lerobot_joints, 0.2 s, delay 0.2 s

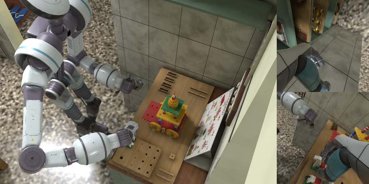R joints 65 69 -77 112 100 -50 -52, 510 -257 923, 0 0 -100, 14 99 0, 22, tips 21 37 153, 34 79 155, 9 80 154. L joints -4 2 -17 107 132 100 156, 332 275 711, -44 83 -34, -71 -9 70, 56, tips 22 -19 153, 30 -96 155, 6 -96 154. Torso joints 557. Base. Camera 834 -949 2585, -19 50 -84, 95 31 -3
{"right_j1.pos": 64.9, "right_j2.pos": 69.2, "right_j3.pos": -77.2, "right_j4.pos": 112.3, "right_j5.pos": 100.3, "right_j6.pos": -49.5, "right_j7.pos": -52.1, "right_grip.pos": 19, "right_thumb_x.pos": 21.0, "right_thumb_y.pos": 36.7, "right_thumb_z.pos": 152.8, "right_index_x.pos": 33.8, "right_index_y.pos": 79.5, "right_index_z.pos": 154.6, "right_middle_x.pos": 8.9, "right_middle_y.pos": 79.5, "right_middle_z.pos": 154.0, "left_j1.pos": -4.0, "left_j2.pos": 2.4, "left_j3.pos": -16.7, "left_j4.pos": 106.6, "left_j5.pos": 132.4, "left_j6.pos": 99.5, "left_j7.pos": 156.3, "left_grip.pos": 47, "left_thumb_x.pos": 21.5, "left_thumb_y.pos": -19.3, "left_thumb_z.pos": 153.4, "left_index_x.pos": 29.6, "left_index_y.pos": -95.7, "left_index_z.pos": 154.9, "left_middle_x.pos": 6.2, "left_middle_y.pos": -96.3, "left_middle_z.pos": 154.5, "t1.pos": 556.6, "forward.pos": 0.0, "left.pos": 0.0, "turn_left.pos": 0.0}

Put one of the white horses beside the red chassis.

{"right_j1.pos": 64.7, "right_j2.pos": 69.2, "right_j3.pos": -77.3, "right_j4.pos": 112.3, "right_j5.pos": 100.1, "right_j6.pos": -49.3, "right_j7.pos": -52.1, "right_grip.pos": 9, "right_thumb_x.pos": 21.6, "right_thumb_y.pos": 42.6, "right_thumb_z.pos": 152.8, "right_index_x.pos": 33.8, "right_index_y.pos": 70.8, "right_index_z.pos": 154.6, "right_middle_x.pos": 8.9, "right_middle_y.pos": 72.6, "right_middle_z.pos": 154.1, "left_j1.pos": -4.0, "left_j2.pos": 2.4, "left_j3.pos": -16.7, "left_j4.pos": 106.6, "left_j5.pos": 132.4, "left_j6.pos": 99.5, "left_j7.pos": 156.3, "left_grip.pos": 47, "left_thumb_x.pos": 21.6, "left_thumb_y.pos": -19.5, "left_thumb_z.pos": 153.4, "left_index_x.pos": 29.6, "left_index_y.pos": -95.8, "left_index_z.pos": 154.8, "left_middle_x.pos": 6.2, "left_middle_y.pos": -96.4, "left_middle_z.pos": 154.5, "t1.pos": 556.7, "forward.pos": 0.0, "left.pos": 0.0, "turn_left.pos": 0.0}
